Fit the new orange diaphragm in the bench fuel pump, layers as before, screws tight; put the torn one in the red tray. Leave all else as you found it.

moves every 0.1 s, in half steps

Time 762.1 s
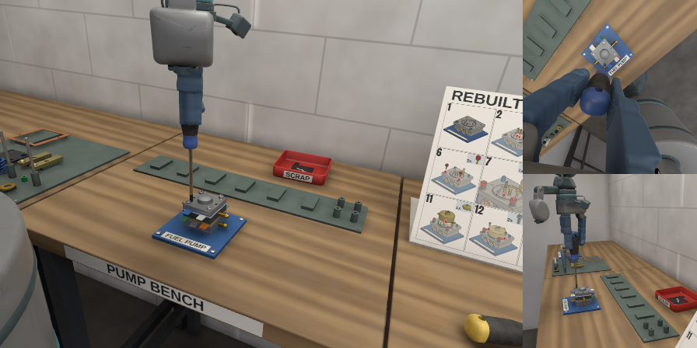C525 R476540378500600499502499400031e429409328

R480502494502620500500
R479502498500626502500
R482502503501628502500
R483502507500628503500
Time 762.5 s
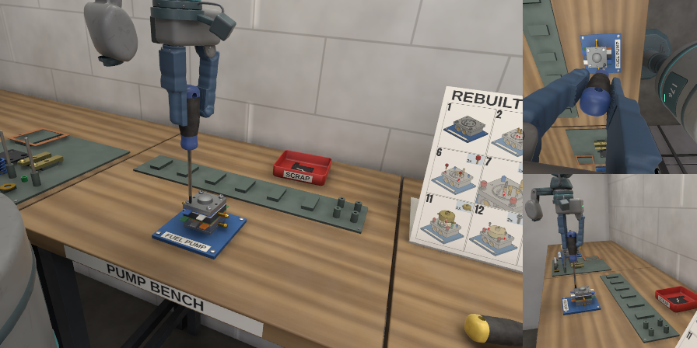C525 R473540378501600500425500434031e427408327

R485500511500628503500
R486500513503626504500
R490500514503626503500
R491500516502626502500
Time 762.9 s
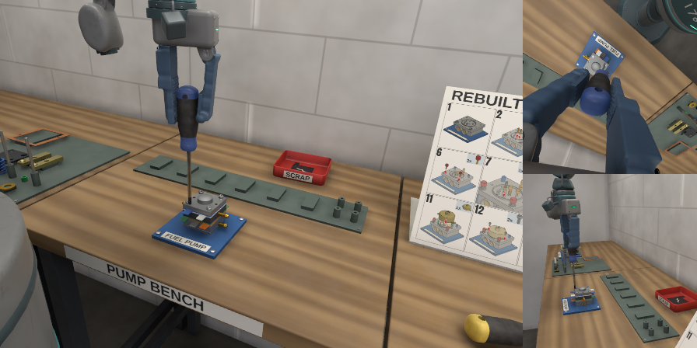C525 R471541381501600499402501518031e427408328

R497500517503628504500
R500498515503626503500
R505498514505626504500
R508498512504626501500
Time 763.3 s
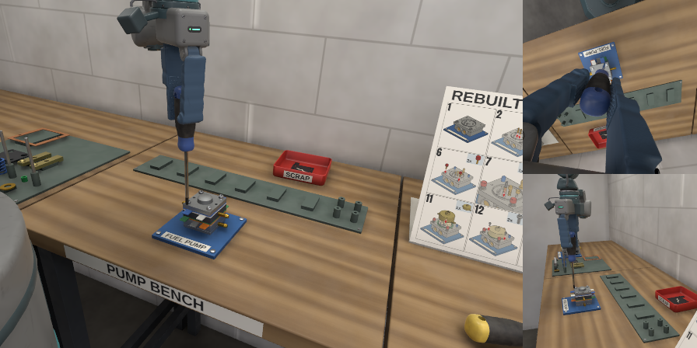C525 R471541384501600498453502588031e428409331

R510498510504628502500
R514498510504628501500
R516498505504626500500
R516498501504626497500
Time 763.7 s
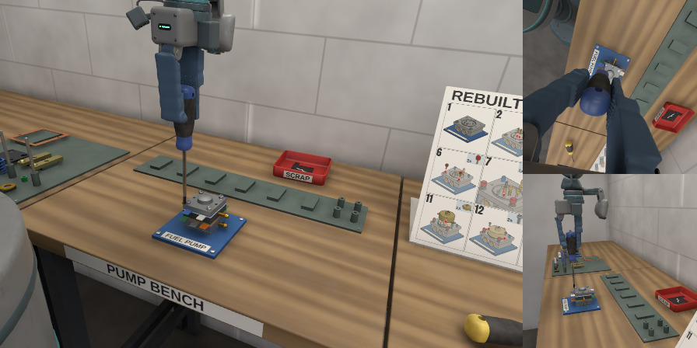C525 R474541385499600498530502595031e431410333

R515498496503626497500
R514498492502626496500
R512498489503626497500
R510498485499626497500
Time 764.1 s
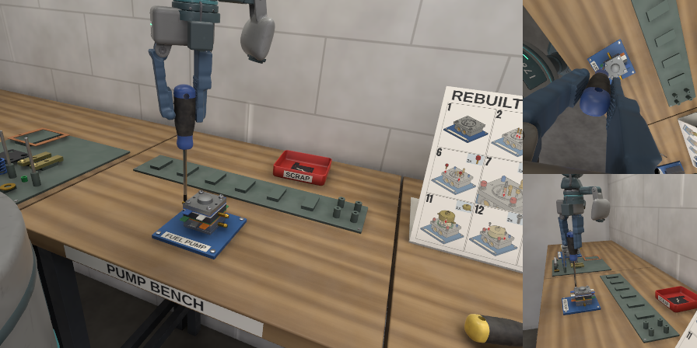C525 R477541384498600500597501525031e432410332

R507498481499626498500
R503500482498618500500
R500500488498576498500
R500498494497530497500
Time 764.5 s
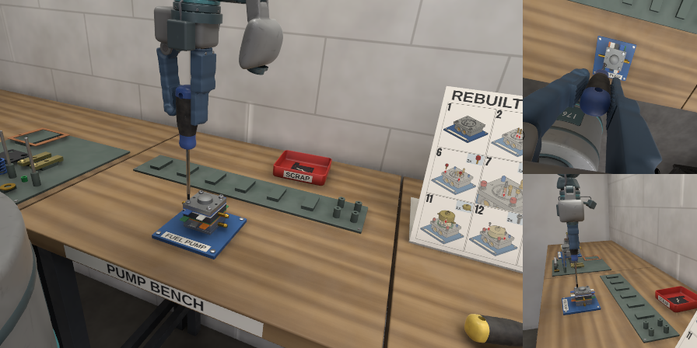C525 R478541381499600501587502451031e431410330

hold
hold
R501490497
R499482498499490498500
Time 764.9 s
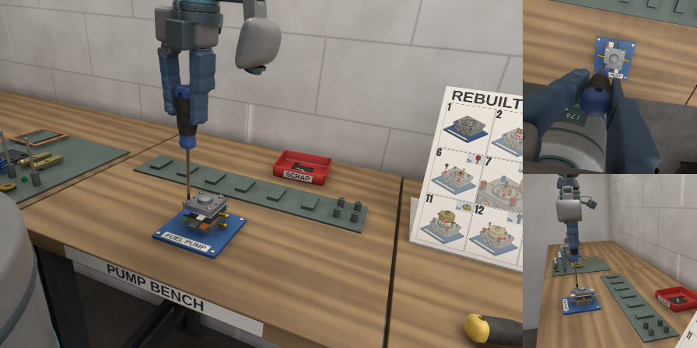C525 R478540381499600501586502449031e431410330

R499484505500448496500
R495492512501402497500
R492496516499378498500
R488498514500376500500
